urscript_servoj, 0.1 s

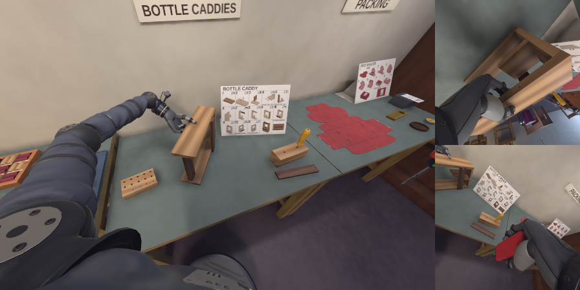R joints 97 77 -62 105 100 -86 3, 471 -359 443, 0 0 -100, 88 48 0, 32, tips -5 22 121, 23 65 124, 6 72 125, -12 76 122, -27 68 109. L joints 66 55 -71 56 132 -83 86, 594 313 215, 6 -100 -1, 0 -1 100, 12, tips 15 -31 124, 25 -58 126, 7 -58 125, -10 -40 63, -21 -39 57. Torso joints 743. Base. Head 20 47. Camera 126 27 654, 64 23 -73, 34 -94 0
servoj([1.7007, 1.3481, -1.0801, 1.8413, 1.7474, -1.5072, 0.0565]) # right
rq_move(170) # right
set_thumb([-0.005, 0.022, 0.121]) # right
set_index([0.023, 0.065, 0.124]) # right
set_middle([0.006, 0.072, 0.125]) # right
set_ring([-0.012, 0.076, 0.122]) # right
set_little([-0.027, 0.068, 0.109]) # right
servoj([1.1583, 0.9556, -1.2323, 0.9769, 2.3015, -1.4511, 1.4974]) # left
rq_move(223) # left
set_thumb([0.015, -0.031, 0.124]) # left
set_index([0.025, -0.058, 0.126]) # left
set_middle([0.007, -0.058, 0.125]) # left
set_ring([-0.010, -0.040, 0.063]) # left
set_little([-0.021, -0.039, 0.057]) # left
set_torso([0.743])
set_base([0.000, 0.000, 0.0000])
set_head([0.3462, 0.8202])

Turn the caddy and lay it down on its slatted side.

servoj([1.7022, 1.3487, -1.0789, 1.8412, 1.7477, -1.5090, 0.0559]) # right
rq_move(210) # right
set_thumb([0.008, 0.055, 0.113]) # right
set_index([0.021, 0.049, 0.118]) # right
set_middle([0.006, 0.060, 0.120]) # right
set_ring([-0.011, 0.072, 0.122]) # right
set_little([-0.027, 0.069, 0.109]) # right
servoj([1.1588, 0.9568, -1.2313, 0.9819, 2.3027, -1.4473, 1.5003]) # left
rq_move(254) # left
set_thumb([0.019, -0.065, 0.108]) # left
set_index([0.020, -0.039, 0.117]) # left
set_middle([0.005, -0.042, 0.116]) # left
set_ring([-0.010, -0.040, 0.060]) # left
set_little([-0.020, -0.040, 0.056]) # left
set_base([0.000, 0.000, 0.0004])
